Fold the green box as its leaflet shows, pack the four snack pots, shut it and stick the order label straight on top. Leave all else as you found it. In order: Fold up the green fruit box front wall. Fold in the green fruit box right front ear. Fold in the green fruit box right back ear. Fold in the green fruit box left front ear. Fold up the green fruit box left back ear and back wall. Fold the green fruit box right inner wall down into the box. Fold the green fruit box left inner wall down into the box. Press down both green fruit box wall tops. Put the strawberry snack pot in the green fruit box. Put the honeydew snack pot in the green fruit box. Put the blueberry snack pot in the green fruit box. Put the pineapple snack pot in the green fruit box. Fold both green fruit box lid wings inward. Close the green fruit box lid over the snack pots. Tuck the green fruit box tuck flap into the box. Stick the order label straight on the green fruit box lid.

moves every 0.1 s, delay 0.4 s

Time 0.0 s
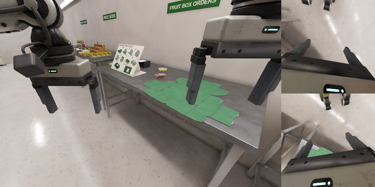C529 R540530294500600500400500500110e602488261 L458547309500600500400500501110e396504274 E501529

hold
R500498500 L500498500
R500493500e500493500 L500493500e500493500
R500487500e500485500 L500486500e500486500
R500481500e500480500 L500481500e500481500
R500476500e499479500 L500477500e500479500
R500474500e499479500 L500475500e501478500
R500478500e500480500 L500477500e500479500
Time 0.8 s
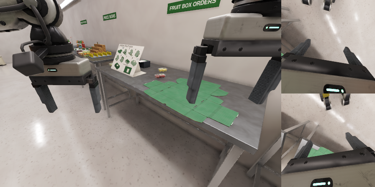C529 R540529294500600500400500500110e602489261 L458546309500600500400500501110e396504274 E501529

R500480500e500480500 L500480500e500480500
R500481500e500480500 L500481500e500480500
R500480500e500480500 L500481500e500480500
R500480500e500480500 L500480500e500480500
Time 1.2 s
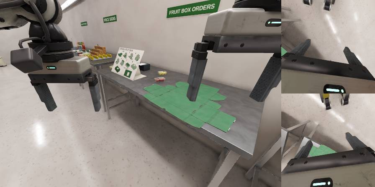C529 R540528294500600500400500500110e602487261 L458545309500600500400500501110e396503274 E501529

R500481500e500480500 L500481500e500480500
R500481500e500480500 L500481500e500480500
R500480500e500480500 L500480500e500480500
R500480500e500480500 L500480500e500480500
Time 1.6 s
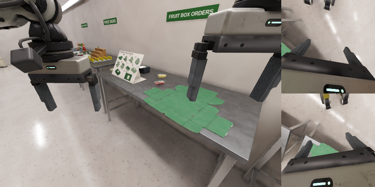C529 R540528294500600500400500500110e602488261 L458545309500600500400500501110e396504274 E501529

R500482500e501481500 L500482500e500481500
R500486500e501482501 L500486500e499482500
R500492500e501487501 L500492500e499488500
L500497500
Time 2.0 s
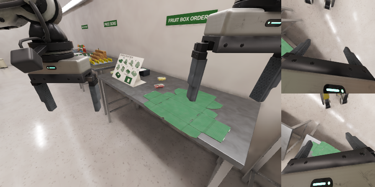C529 R540528294500600500400500500110e602487261 L458545309500600500400500501110e396503274 E501529

hold
hold
hold
hold
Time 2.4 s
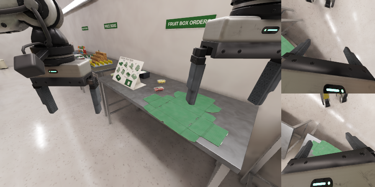C529 R540530294500600500400500500110e602488261 L458547309500600500400500501110e396504274 E501529

B502500501
B508500504
B516500510
B526500515
B535501520
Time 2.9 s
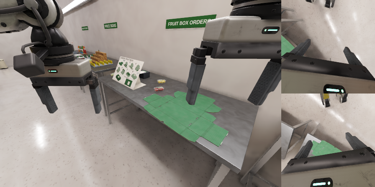C529 R540530294500600500400500500110e603488261 L458547309500600500400500501110e396504274 E501529

B543501525
L499501501 B549501529
B555502532
B560502535
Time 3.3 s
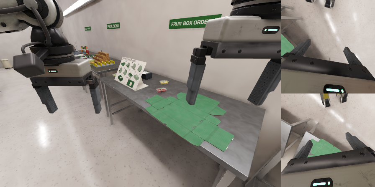C529 R540530294500600500400500500110e602488262 L458547309500600500400500501110e396504274 E501529

R499500501 L499500501 B564502538
B567502539
B568503539
B568503540
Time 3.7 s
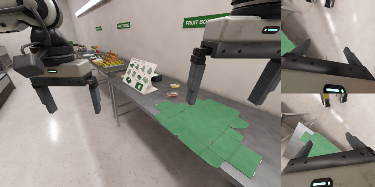C529 R540530294500600500400500500110e602488262 L458547309500600500400500501110e395504274 E501529

B567503539
B564502538
B560502536
B556502533
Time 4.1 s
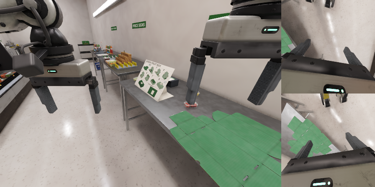C529 R540530294500600500400500500110e602488261 L458547309500600500400500501110e395504273 E501529

B550501529
B543501525
B535501521
B527500516
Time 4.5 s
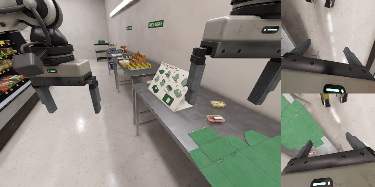C529 R540530294500600500400500500110e602488261 L458547309500600500400500501110e395504273 E501529

B518500510
L501499499 B509500505
B502500499
B500500492
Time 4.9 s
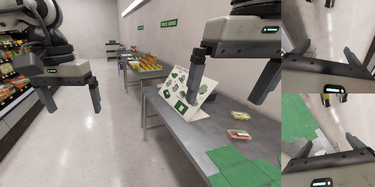C529 R540530294500600500400500500110e602488261 L458547308500600500400500501110e395504273 E501529

B501500485
B502500477
R501500501 L501501501 B502500469
B503500462
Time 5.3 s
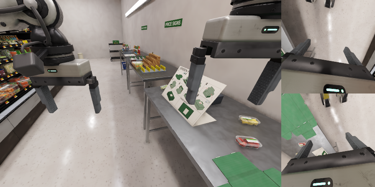C529 R540530294500600500400500500110e602488261 L458547309500600500400500501110e396504273 E501529

R501500499 B504500456
B504500449
B504500443
B504499438
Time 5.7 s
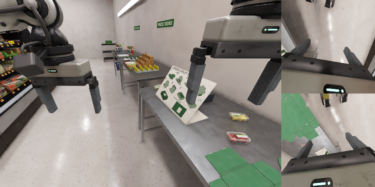C529 R540530294500600500400500500110e603488261 L458547309500600500400500501110e396504274 E501529

L501499500 B505499433
B505500429
B505500425
B506500422
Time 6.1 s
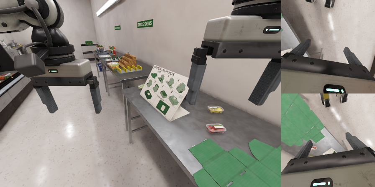C529 R540530294500600500400500500110e603488261 L458547309500600500400500501110e396504274 E501529

B506500420
R501500500 B506499419
B506499418
B506500418
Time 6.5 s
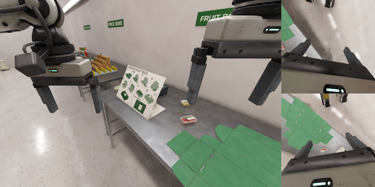C529 R540530294500600500400500500110e603488261 L458547309500600500400500501110e396503274 E501529

B505500418
B505499420
B506499422
B506500425
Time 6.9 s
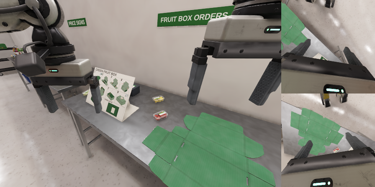C529 R540530294500600500400500500110e603488261 L458547309500600500400500501110e396503274 E501529

B505500429
B505500433
B504500438
B504500443
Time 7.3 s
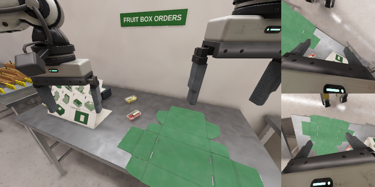C529 R540530294500600500400500500110e603488261 L458547309500600500400500501110e396503274 E501529

R499500500 B504499449
B503499455
B502500462
L499500499 B502500469
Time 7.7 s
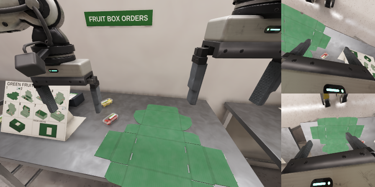C529 R540530294500600500400500500110e603488261 L458547309500600500400500501110e396503274 E501529

B502500476
R499500501 B501500484
B501500492
L499500500
